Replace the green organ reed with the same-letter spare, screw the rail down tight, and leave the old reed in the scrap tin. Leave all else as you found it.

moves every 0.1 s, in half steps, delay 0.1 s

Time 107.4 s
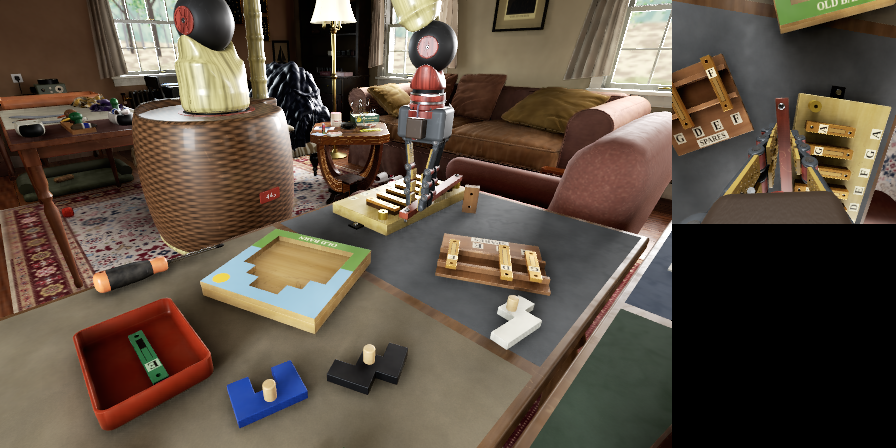C525 R538566426498600498421499562019e487410454

R479496519499514501500
R478500520500514500500
R478500520501514499500
R479500519501514501500
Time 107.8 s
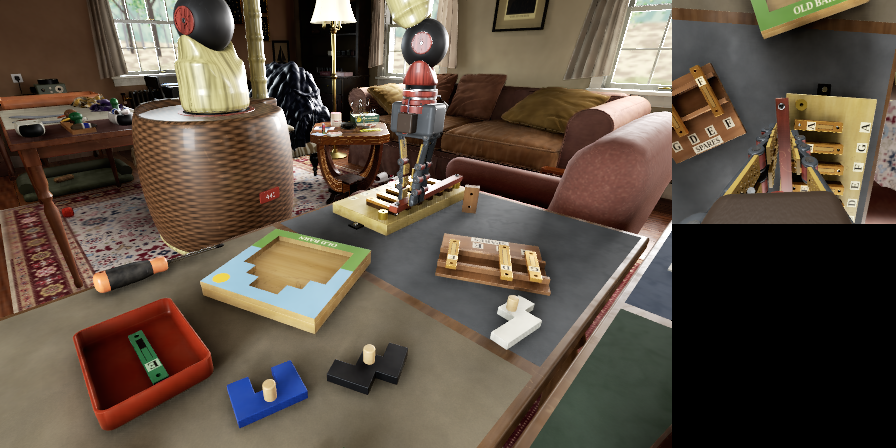C525 R534565429497600496427500569019e486408456

R484500518503512500500
R487500515503510500500
R491500511
R493502507501504499500
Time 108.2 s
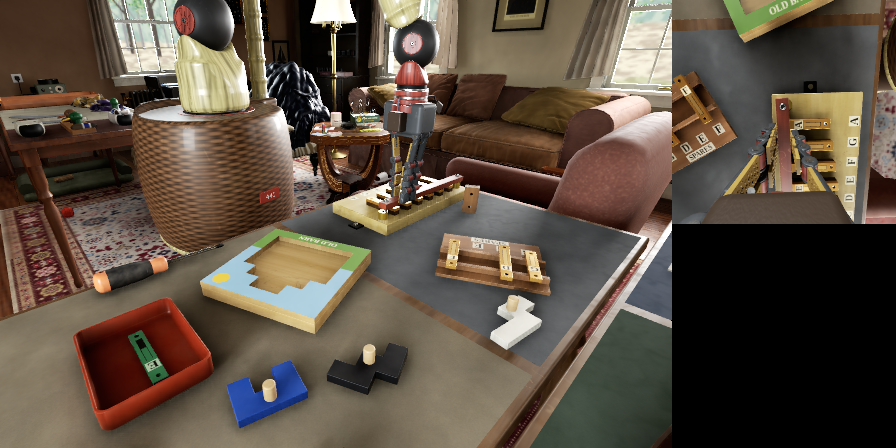C525 R531565433496600497434499575019e484407458

hold
R499504501501500499500
R499506499503500497500
R499506499
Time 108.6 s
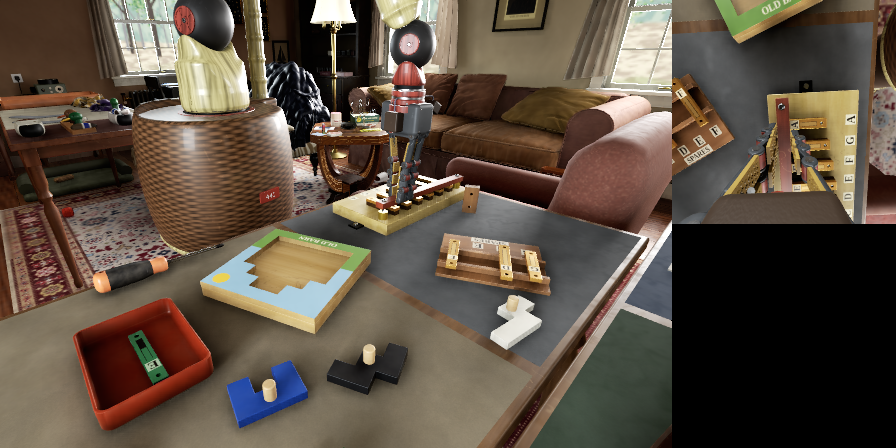C525 R530566434496600498435499576019e484407458

R499506499502500496500
R499506499502500496500
R497508500502500496500
R497508500504500496500
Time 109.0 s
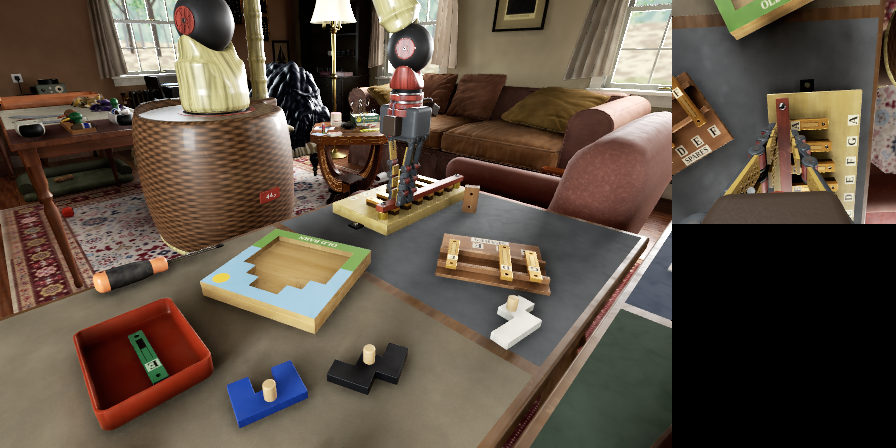C525 R530567434498600499435499576019e484408457

R497508500
hold
hold
R497504500501500499512
R499502499
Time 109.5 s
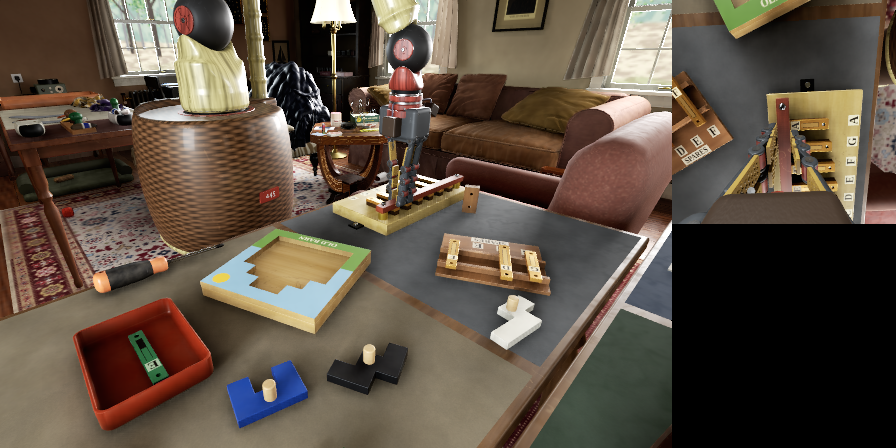C525 R530567433499600500435499576019e484408456

R499500499500500500500
hold
hold
R496502501
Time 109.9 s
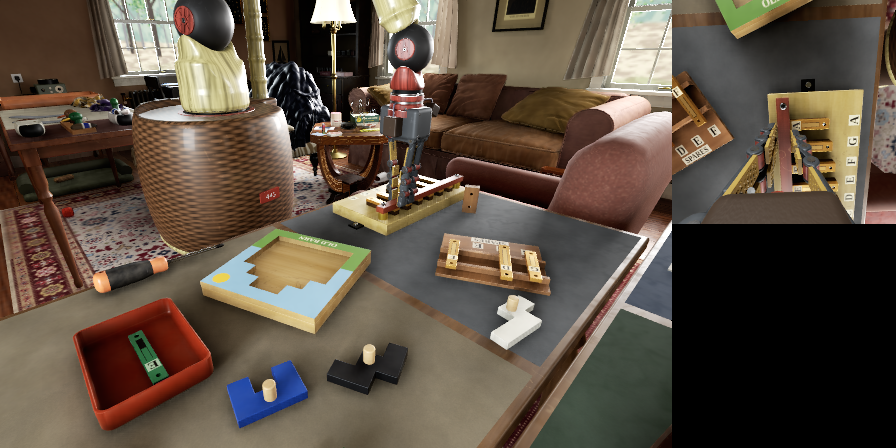C525 R530567433498600500435499576025e484408457

hold
hold
hold
R496490498501498499500
R489478497501492499531
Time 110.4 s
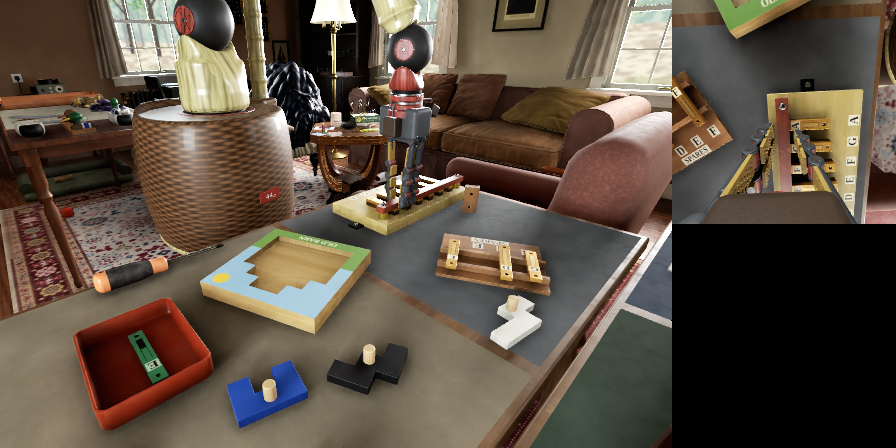C525 R530567433498600500435499576031e484408456

R471470489500480500500
R451472483500466500500
R433482472500450500500
R419494466500438500500
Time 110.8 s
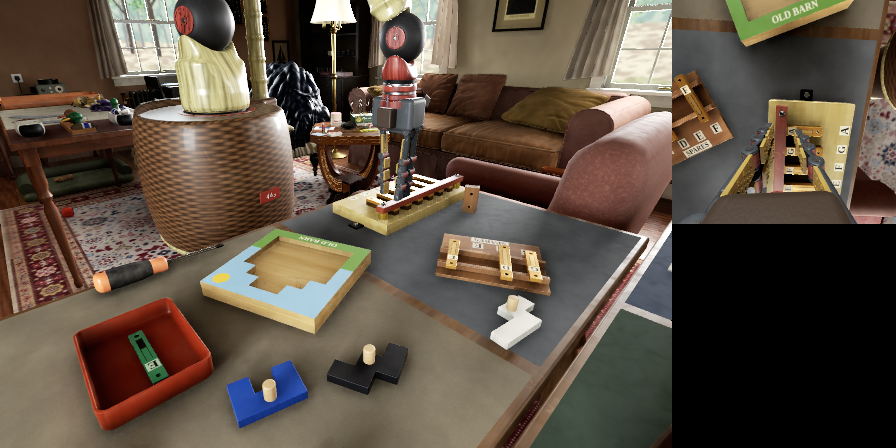C525 R525562431499600500425499566032e478403457

R412500461497434500500
R412500461497432500500
R411500463499432501500
R411500463499430501500
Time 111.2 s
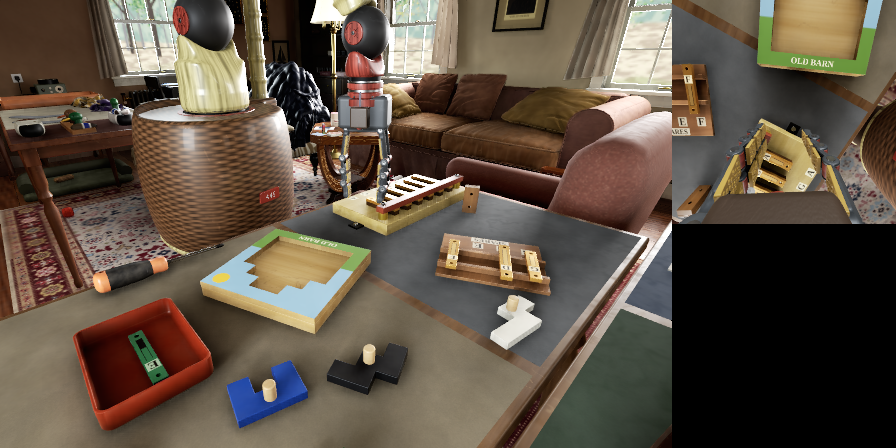C525 R508561424500600500403500526062e468400453

R411500463499430501500
R411500463499432501500
R411500463499432501500
R411500463499432501500
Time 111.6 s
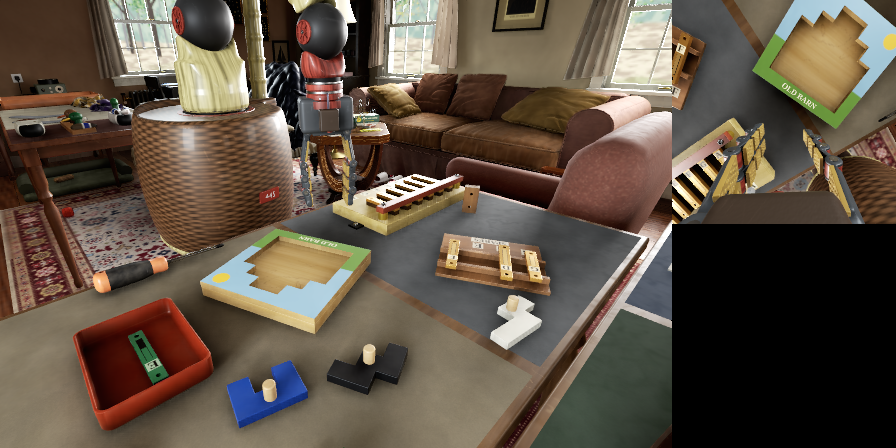C525 R491560416501600500403501477062e459398449

R412500461499430501500
R411502463497430503500
R411500463497432503500
R411500463498432504500
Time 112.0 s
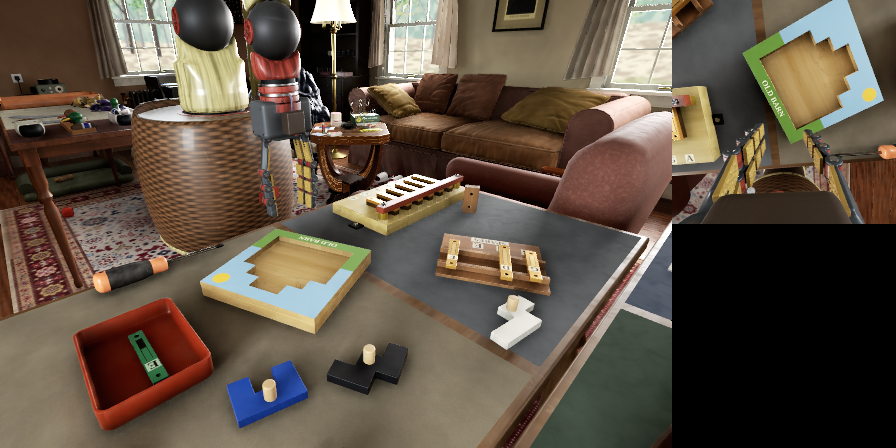C525 R473560408502600500425502434062e449397445

R411500463498432504500
R411500463497432503500
R412500464499430501500
R412500464500430503500
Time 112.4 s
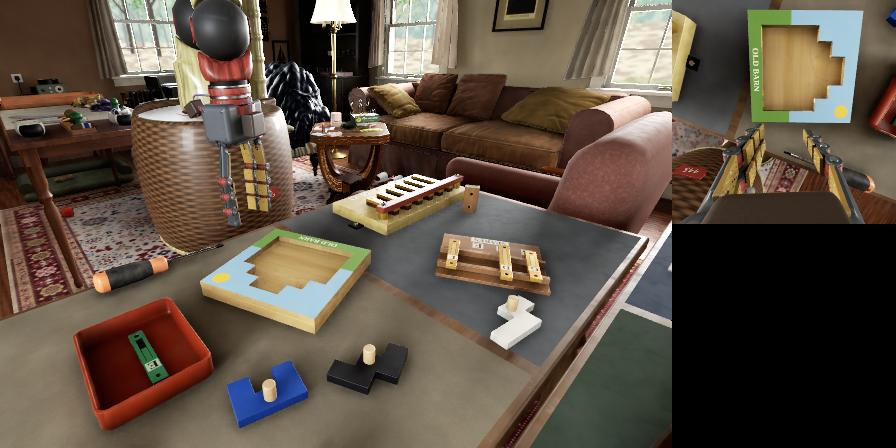C525 R455560401501600500465501406062e439396441

R412500461498432504500
R412498461497432503500
R412500464497432503500
R412500464497432503500
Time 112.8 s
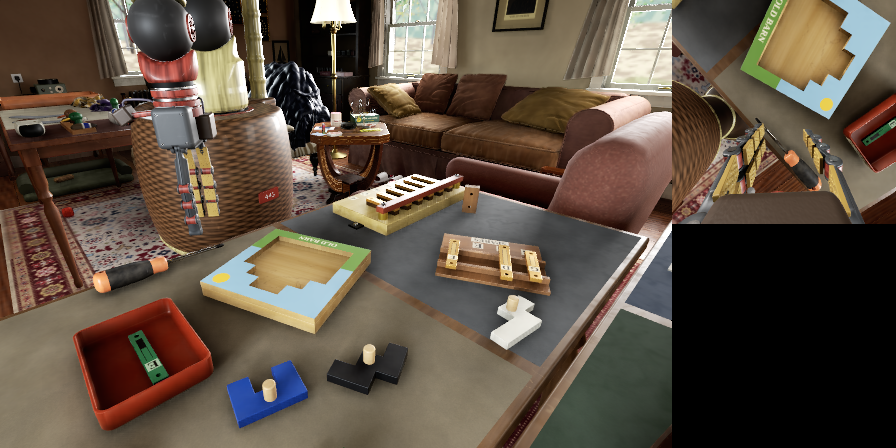C525 R437559393501600501514501401062e430397437

R418500464498434504500
R423498467498438504500
R441500475500452503500
R461500484500468503500
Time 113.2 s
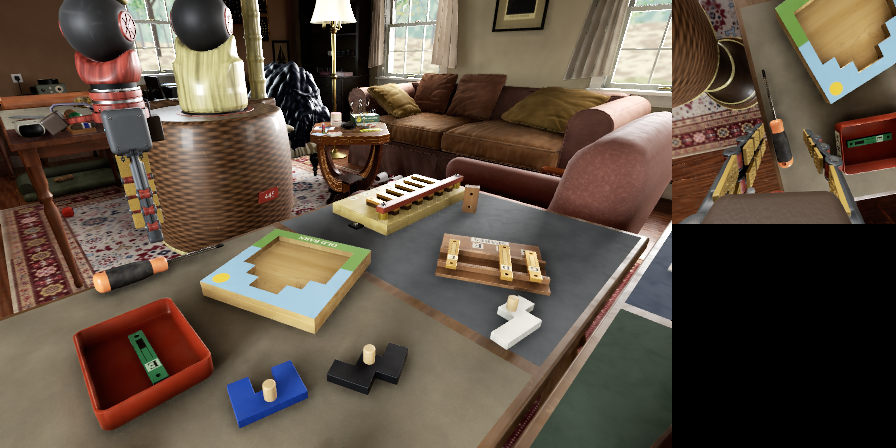C525 R420559385501600501557500418062e421398434

R481500491
R493500498499496501500
hold
hold
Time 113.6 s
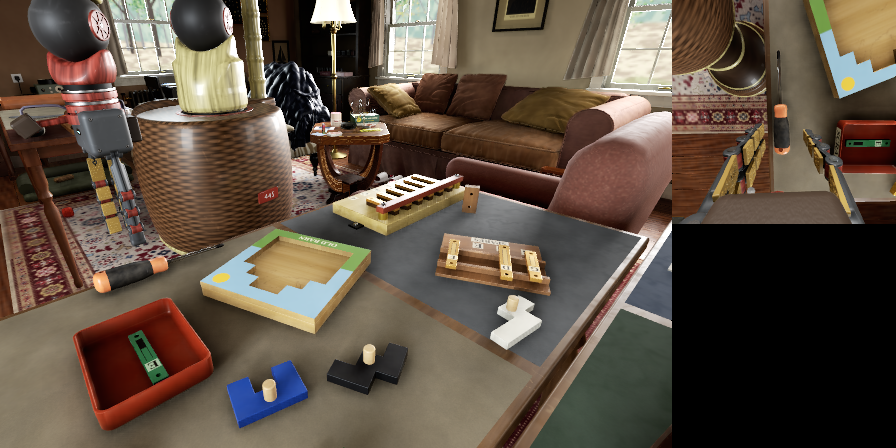C525 R414559383500600501568500427062e419399433

hold
hold
R501502504
hold
hold
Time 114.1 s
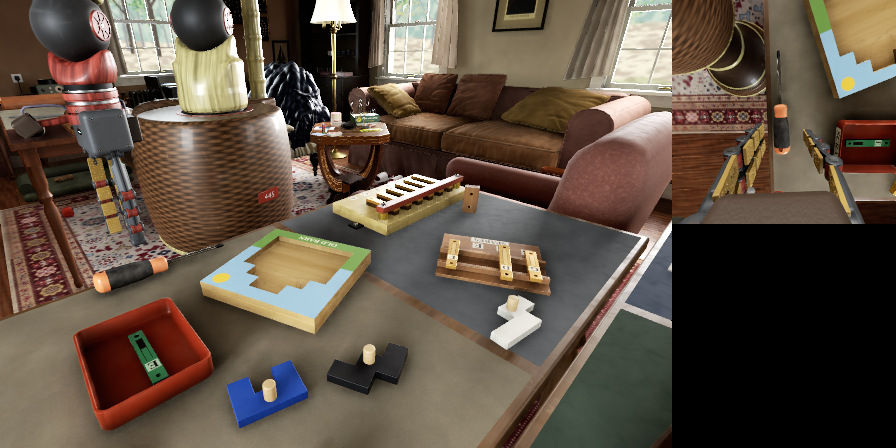C525 R414559383500600501568500427062e419399433

hold
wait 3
R496510501500500500487
R492522500
R487540498
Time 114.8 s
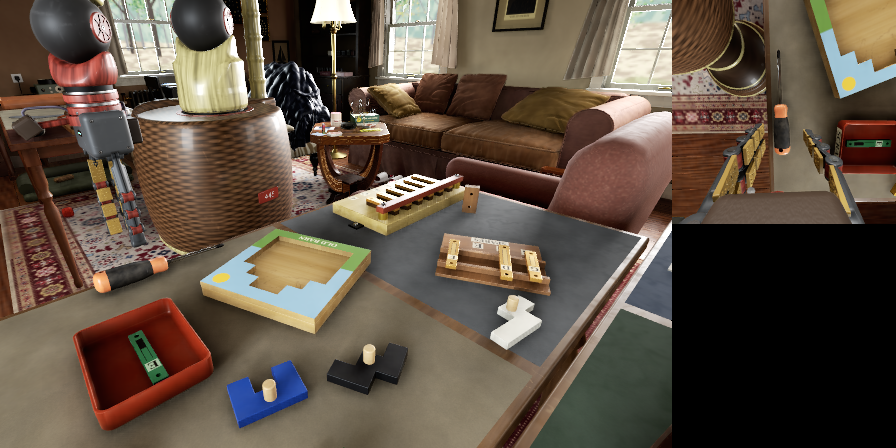C525 R414560383500600501568500427062e419399432

R483552497
R486560499
R490556498
R497550503
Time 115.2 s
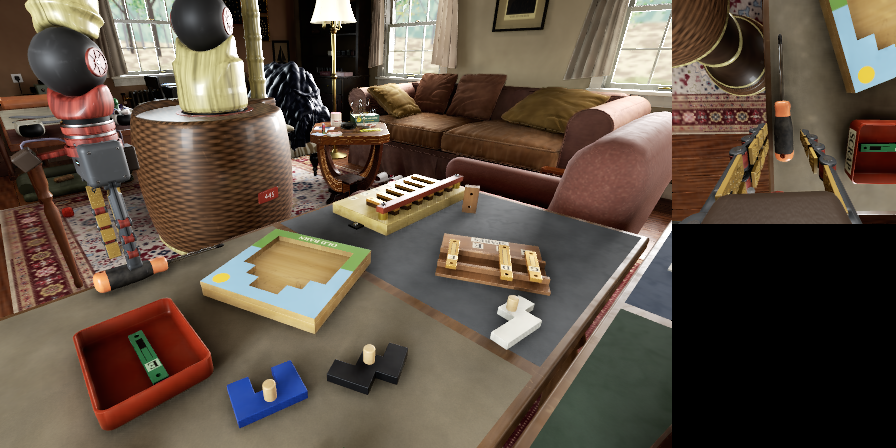C525 R411571382501600501568500427049e416406425

R500540503
R500526503
R500514503499500501481
R499506501
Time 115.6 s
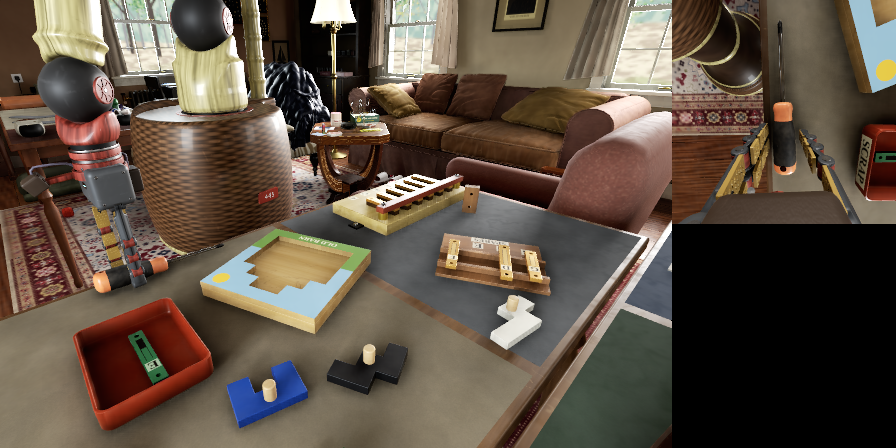C525 R411578382500600501568500427049e416412419

hold
hold
hold
hold
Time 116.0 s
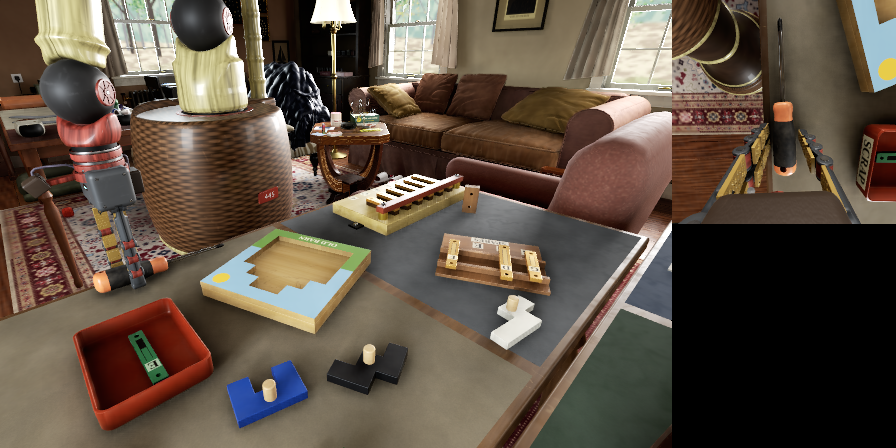C525 R411579382500600500568500427044e416413419

hold
hold
hold
hold
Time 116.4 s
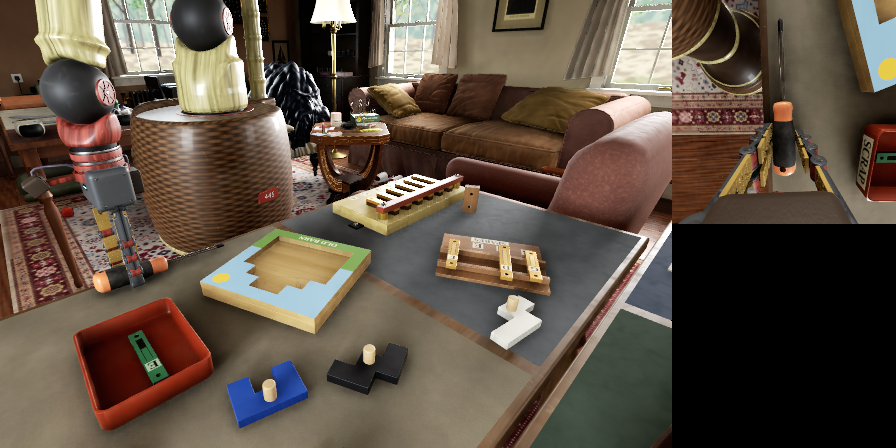C525 R411579382500600500568500427035e416413419

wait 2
R500486503
R503470506
R515448510496500504500
R532438522493500507500
R550442533488500511500
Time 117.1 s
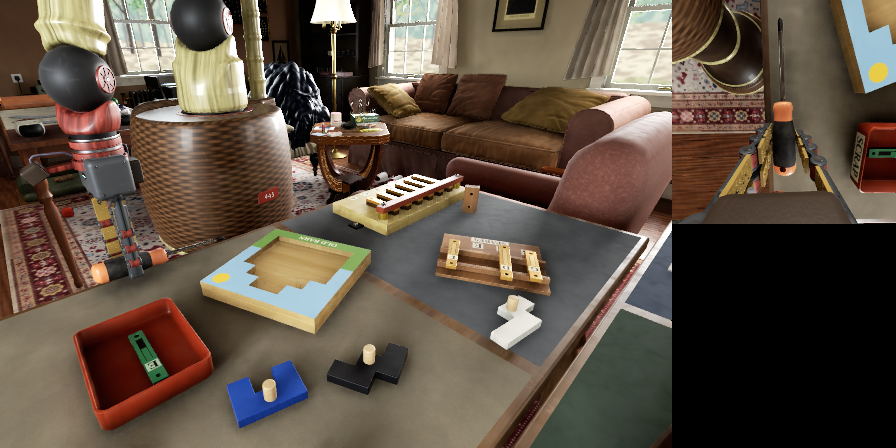C525 R412573383499600499568500427035e417408423

R564456542487500515500
R570464547487502518500
R573466547484502518500e554484597
R573468547482502516500
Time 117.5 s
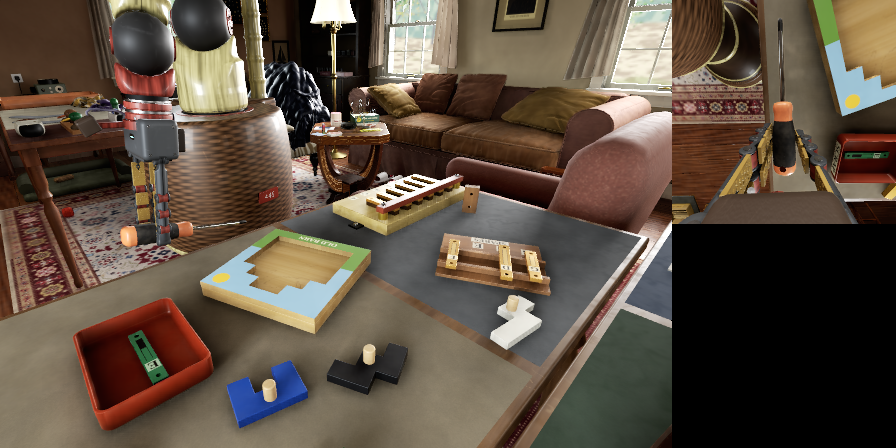C525 R424563390487599489568501427035e428401443

R576470550482502516500e538492582
R579468550482502519500
R580468551484502521500
R582468550482504519500
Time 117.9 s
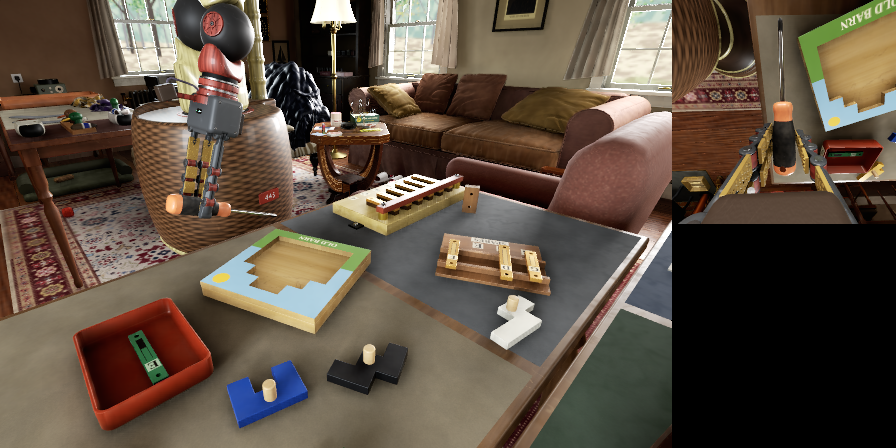C525 R440556400473593476568501426035e436400461

R580468551484504518500
R582468553482502519500
R584466556484502521500
R584470556484504521500
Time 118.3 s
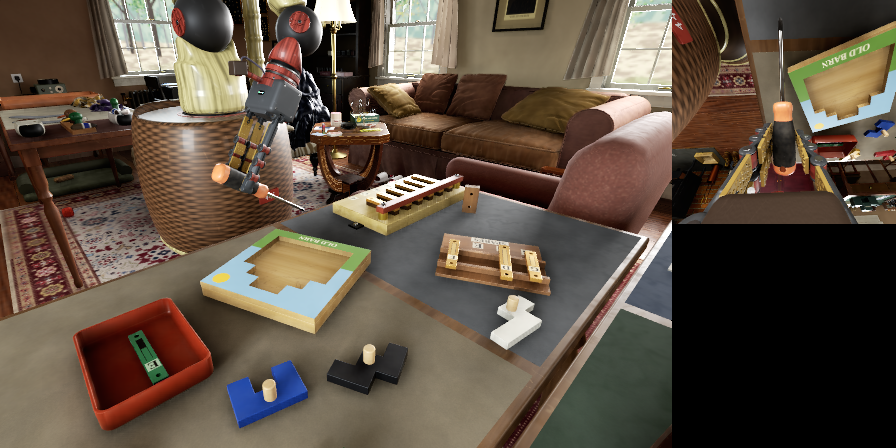C525 R457548410459583463567500425035e443402470

R583476554484504521500
R573494549487504518500
R557520540491502511500
R537538528497502506500
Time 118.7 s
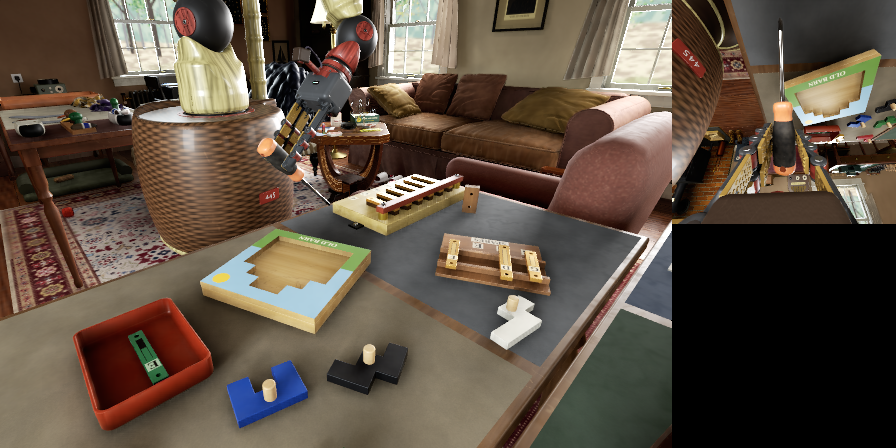C525 R474543421447571453566500425035e459406473

R521542519
R515532516504502496500
R514514515507500490500
R516498518513500485500
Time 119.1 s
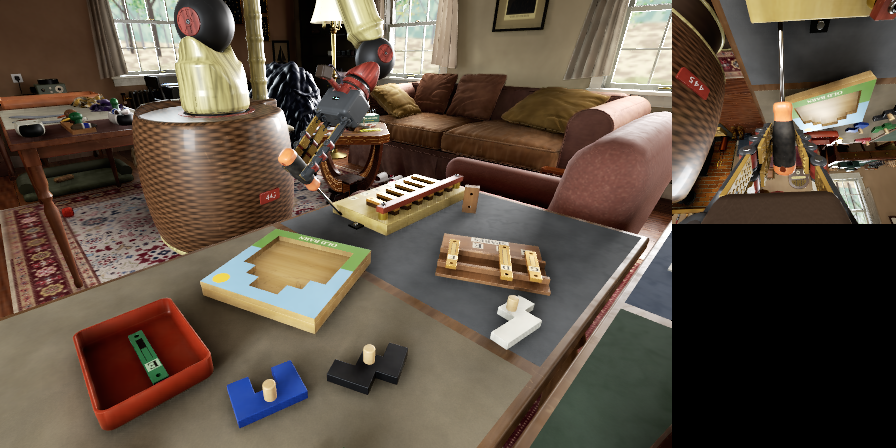C525 R481550426445568452565500424035e469412473

R523488522522500477500
R530482529529498470500
R538480535534498463500
R542482540535498462500
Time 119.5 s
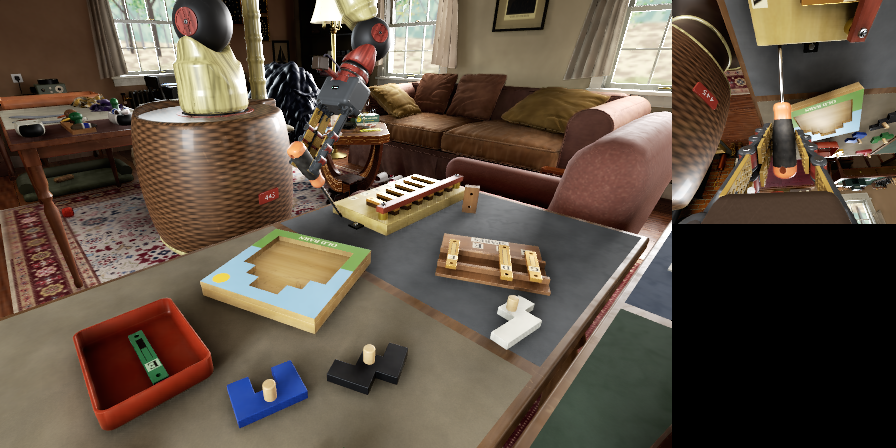C525 R484547429455580461565499424036e460405474

R545486543540498460500
R545492543540498460500
R542498543538498462500
R535502538532500467500
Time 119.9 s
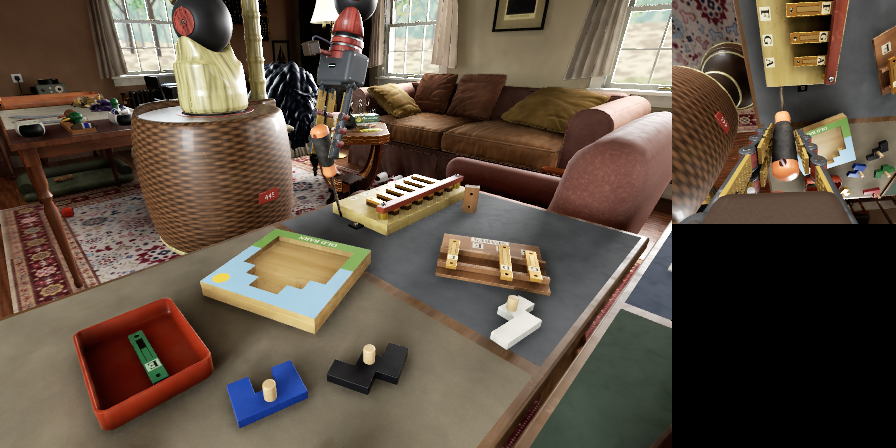C525 R494541437481596481565498424036e445396477

R523508528526500476500
R512510516519500485490
R503510509
R498510504506500497500
